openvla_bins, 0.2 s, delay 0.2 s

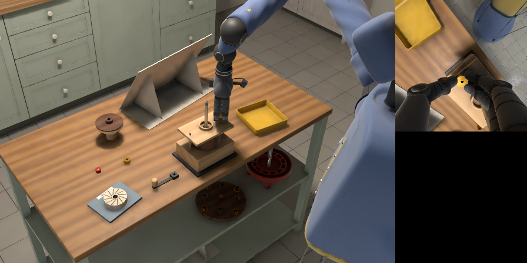R 89 -65 1791, -2 77 64, -10 64 -76, 13, tips 0 -19 175, 15 16 176, -15 17 176. Camera 2122, 1 -76 -64

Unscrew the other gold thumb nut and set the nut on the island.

127 128 128 128 72 81 0 128 128 128 128 128 128 128 128 128
